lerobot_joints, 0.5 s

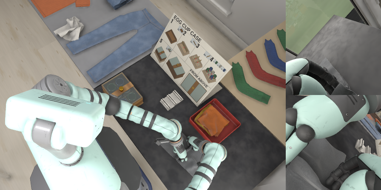R joints 30 18 -25 64 90 -86 -53, 450 -120 20, 0 0 -100, -2 100 0, 17, tips 13 24 104, 18 54 105, 3 55 105. L joints 36 1 -53 65 66 -62 -22, 368 -123 21, 0 1 -100, -6 100 1, 18, tips 13 -24 105, 18 -55 105, 4 -54 105. Torso joints 341. Base. Camera 87 -229 1228, 24 36 -90, 82 -57 0
{"right_j1.pos": 30.5, "right_j2.pos": 18.2, "right_j3.pos": -25.2, "right_j4.pos": 63.7, "right_j5.pos": 89.5, "right_j6.pos": -86.0, "right_j7.pos": -52.7, "right_grip.pos": 22, "right_thumb_x.pos": 12.9, "right_thumb_y.pos": 24.4, "right_thumb_z.pos": 104.5, "right_index_x.pos": 17.5, "right_index_y.pos": 54.4, "right_index_z.pos": 105.3, "right_middle_x.pos": 3.5, "right_middle_y.pos": 54.7, "right_middle_z.pos": 105.2, "left_j1.pos": 36.1, "left_j2.pos": 0.5, "left_j3.pos": -53.1, "left_j4.pos": 64.6, "left_j5.pos": 66.4, "left_j6.pos": -61.8, "left_j7.pos": -22.4, "left_grip.pos": 22, "left_thumb_x.pos": 12.7, "left_thumb_y.pos": -24.2, "left_thumb_z.pos": 104.7, "left_index_x.pos": 17.7, "left_index_y.pos": -54.6, "left_index_z.pos": 105.4, "left_middle_x.pos": 3.8, "left_middle_y.pos": -54.4, "left_middle_z.pos": 105.4, "t1.pos": 341.2, "forward.pos": 0.0, "left.pos": 0.0, "turn_left.pos": 0.0}

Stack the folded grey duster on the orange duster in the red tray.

{"right_j1.pos": 30.7, "right_j2.pos": 17.6, "right_j3.pos": -25.6, "right_j4.pos": 63.8, "right_j5.pos": 89.0, "right_j6.pos": -85.7, "right_j7.pos": -52.0, "right_grip.pos": 38, "right_thumb_x.pos": 12.7, "right_thumb_y.pos": 16.4, "right_thumb_z.pos": 104.4, "right_index_x.pos": 17.6, "right_index_y.pos": 62.6, "right_index_z.pos": 105.3, "right_middle_x.pos": 3.4, "right_middle_y.pos": 62.5, "right_middle_z.pos": 105.1, "left_j1.pos": 36.7, "left_j2.pos": -0.5, "left_j3.pos": -53.1, "left_j4.pos": 63.3, "left_j5.pos": 66.2, "left_j6.pos": -61.5, "left_j7.pos": -22.4, "left_grip.pos": 39, "left_thumb_x.pos": 12.6, "left_thumb_y.pos": -15.6, "left_thumb_z.pos": 104.6, "left_index_x.pos": 17.7, "left_index_y.pos": -63.0, "left_index_z.pos": 105.4, "left_middle_x.pos": 3.8, "left_middle_y.pos": -62.9, "left_middle_z.pos": 105.4, "t1.pos": 341.3, "forward.pos": 0.0, "left.pos": 0.2, "turn_left.pos": 0.0}
